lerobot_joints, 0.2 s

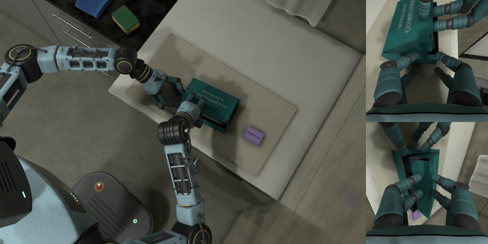R joints 43 29 -43 112 27 -84 36, 574 -94 933, 67 17 -72, 70 18 69, 15, tips 19 -17 130, 19 14 130, -19 14 130, -19 -16 130. L joints 65 32 -74 85 95 -45 54, 560 -17 881, 21 -74 -64, -96 -27 -1, 30, tips 18 23 131, 19 -23 131, -19 -24 132, -19 23 131. Torso joints 645. Base. Camera 251 -322 2045, 22 19 -96, 67 -75 0
{"right_j1.pos": 42.7, "right_j2.pos": 28.7, "right_j3.pos": -43.4, "right_j4.pos": 111.7, "right_j5.pos": 27.1, "right_j6.pos": -83.7, "right_j7.pos": 36.4, "right_grip.pos": 13, "right_thumb_x.pos": 18.7, "right_thumb_y.pos": -16.6, "right_thumb_z.pos": 130.0, "right_index_x.pos": 18.6, "right_index_y.pos": 14.3, "right_index_z.pos": 129.7, "right_middle_x.pos": -18.6, "right_middle_y.pos": 14.3, "right_middle_z.pos": 129.8, "right_ring_x.pos": -18.6, "right_ring_y.pos": -16.1, "right_ring_z.pos": 129.9, "left_j1.pos": 64.7, "left_j2.pos": 32.4, "left_j3.pos": -74.4, "left_j4.pos": 85.0, "left_j5.pos": 95.2, "left_j6.pos": -45.0, "left_j7.pos": 54.3, "left_grip.pos": 27, "left_thumb_x.pos": 18.4, "left_thumb_y.pos": 23.1, "left_thumb_z.pos": 131.0, "left_index_x.pos": 18.6, "left_index_y.pos": -23.2, "left_index_z.pos": 130.9, "left_middle_x.pos": -18.6, "left_middle_y.pos": -23.5, "left_middle_z.pos": 131.5, "left_ring_x.pos": -18.6, "left_ring_y.pos": 23.3, "left_ring_z.pos": 131.0, "t1.pos": 645.4, "forward.pos": 0.0, "left.pos": 0.0, "turn_left.pos": 0.0}

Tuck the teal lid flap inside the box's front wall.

{"right_j1.pos": 42.7, "right_j2.pos": 28.6, "right_j3.pos": -43.4, "right_j4.pos": 111.4, "right_j5.pos": 27.1, "right_j6.pos": -83.4, "right_j7.pos": 36.3, "right_grip.pos": 12, "right_thumb_x.pos": 18.7, "right_thumb_y.pos": -16.6, "right_thumb_z.pos": 130.0, "right_index_x.pos": 18.6, "right_index_y.pos": 13.8, "right_index_z.pos": 129.7, "right_middle_x.pos": -18.6, "right_middle_y.pos": 13.3, "right_middle_z.pos": 129.3, "right_ring_x.pos": -18.6, "right_ring_y.pos": -14.6, "right_ring_z.pos": 129.9, "left_j1.pos": 64.7, "left_j2.pos": 31.8, "left_j3.pos": -74.4, "left_j4.pos": 84.0, "left_j5.pos": 95.5, "left_j6.pos": -45.5, "left_j7.pos": 53.8, "left_grip.pos": 33, "left_thumb_x.pos": 18.4, "left_thumb_y.pos": 23.2, "left_thumb_z.pos": 131.1, "left_index_x.pos": 18.6, "left_index_y.pos": -29.5, "left_index_z.pos": 133.0, "left_middle_x.pos": -18.6, "left_middle_y.pos": -23.6, "left_middle_z.pos": 131.5, "left_ring_x.pos": -18.6, "left_ring_y.pos": 23.1, "left_ring_z.pos": 131.8, "t1.pos": 645.1, "forward.pos": 0.1, "left.pos": 0.0, "turn_left.pos": 0.0}
